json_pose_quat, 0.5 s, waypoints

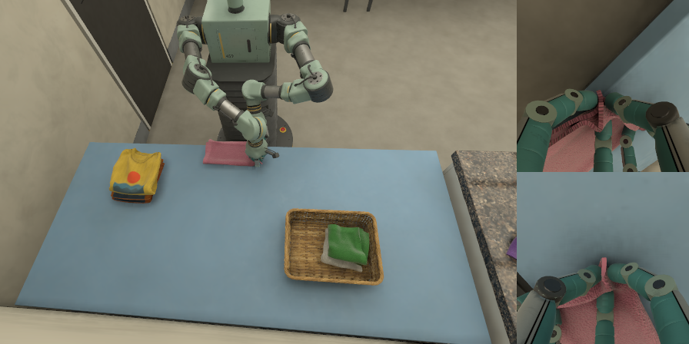R 535 108 818, -5 0 -100, 56 -83 -3, 11, tips 0 -9 148, 11 7 148, -14 11 146. L 444 103 815, 50 10 -86, 18 96 21, 14, tips 0 11 147, 13 -7 147, -17 -9 148. Base. Camera 1166 228 1835, -49 -10 -87, -8 99 -7
{"right": {"position": [0.535, 0.108, 0.818], "rotation": [0.006, -0.956, -0.291, 0.025], "gripper": 0.011, "thumb": [0.000, -0.009, 0.148], "index": [0.011, 0.007, 0.148], "middle": [-0.014, 0.011, 0.146]}, "left": {"position": [0.444, 0.103, 0.815], "rotation": [0.250, 0.116, 0.958, 0.082], "gripper": 0.014, "thumb": [0.000, 0.011, 0.147], "index": [0.013, -0.007, 0.147], "middle": [-0.017, -0.009, 0.148]}, "base": [0.000, 0.000, 0.000]}

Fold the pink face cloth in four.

{"right": {"position": [0.528, 0.108, 0.814], "rotation": [0.008, -0.956, -0.291, 0.025], "gripper": 0.037, "thumb": [0.000, 0.026, 0.122], "index": [-0.028, -0.016, 0.109], "middle": [0.021, -0.012, 0.116]}, "left": {"position": [0.442, 0.103, 0.817], "gripper": 0.000, "thumb": [0.000, 0.003, 0.145], "index": [0.003, -0.002, 0.144], "middle": [-0.008, -0.005, 0.145]}}
